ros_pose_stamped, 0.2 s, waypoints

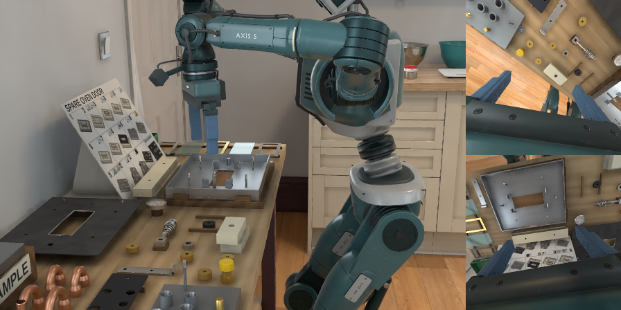R 416 11 319, 0 0 -100, 0 100 0, 110. L 355 430 257, -3 1 -100, 36 -93 -2, 110. Base. Camera 213 1561 558, 7 -96 -28, -100 -7 -2
right_pose: {position: {x: 0.4164, y: 0.0114, z: 0.3194}, orientation: {x: 0.000, y: -1.000, z: 0.000, w: 0.000}}
right_gripper: {position: 0.1100}
left_pose: {position: {x: 0.3549, y: 0.4303, z: 0.2572}, orientation: {x: -0.982, y: -0.186, z: 0.015, w: 0.008}}
left_gripper: {position: 0.1100}
base: {forward: 0.0000, left: 0.0000, turn_left: 0.000}

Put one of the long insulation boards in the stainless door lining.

right_pose: {position: {x: 0.4163, y: 0.0116, z: 0.3200}, orientation: {x: 0.000, y: -1.000, z: 0.000, w: 0.000}}
left_pose: {position: {x: 0.3402, y: 0.4303, z: 0.2262}, orientation: {x: -0.954, y: -0.300, z: 0.023, w: 0.012}}
base: {forward: -0.0001, left: -0.0001, turn_left: 0.000}
